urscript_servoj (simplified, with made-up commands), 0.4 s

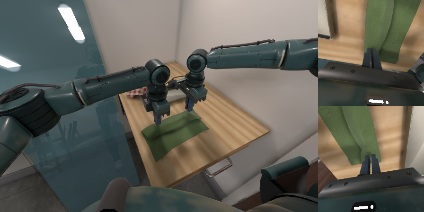R joints 111 51 -119 103 101 -77 -51, 459 -258 882, -1 -2 -100, 99 15 -1, 7. L joints 86 -5 -86 75 85 -93 -2, 430 -108 876, 0 0 -100, -99 -14 0, 4. Torso joints 316. Base. Head -16 42. Camera 110 -23 1251, 72 -20 -67, -27 -96 0
right: servoj([1.9447, 0.8840, -2.0687, 1.7956, 1.7562, -1.3424, -0.8937])
right: rq_move(240)
left: servoj([1.5005, -0.0815, -1.5076, 1.3149, 1.4857, -1.6189, -0.0432])
left: rq_move(245)
set_torso([0.316])
set_base([0.000, 0.000, 0.0000])
set_head([-0.2779, 0.7313])

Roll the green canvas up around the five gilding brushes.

right: servoj([1.9012, 0.8478, -2.0645, 1.7902, 1.7388, -1.3023, -0.8589])
right: rq_move(236)
left: servoj([1.4810, -0.0791, -1.5180, 1.3107, 1.4727, -1.6032, -0.0408])
left: rq_move(238)
set_base([0.000, 0.000, -0.0001])
